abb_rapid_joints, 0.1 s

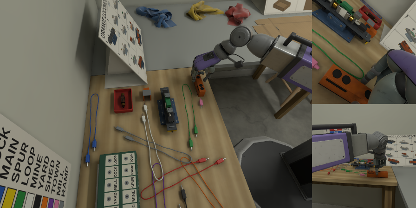R joints 44 95 50 25 -67 -44, 539 -363 39, 0 0 -100, 100 -8 0, 16, tips 15 23 122, 15 71 123, 6 37 87, -9 31 79, -18 32 70. Torso joints 495. Base. Camera 804 128 625, -8 -55 -83, -99 14 0
MoveAbsJ [44.4,94.9,50.4,24.7,-67.1,-43.9], vmax, fine, tool0;
g_MoveTo 16.1;
Set_thumb [14.9,22.9,122.0];
Set_index [15.4,71.4,123.0];
Set_middle [6.0,36.6,86.9];
Set_ring [-8.5,31.4,78.6];
Set_little [-18.2,32.4,70.4];
Set_torso [495.2];
Set_base [0.0,0.0,0.0];

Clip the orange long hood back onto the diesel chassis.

MoveAbsJ [44.4,93.8,48.8,24.9,-66.1,-44.4], vmax, fine, tool0;
Set_thumb [14.9,22.8,122.1];
Set_index [15.4,71.8,123.0];
Set_middle [5.9,36.8,86.5];
Set_ring [-8.6,31.5,77.2];
Set_little [-17.7,32.9,70.8];
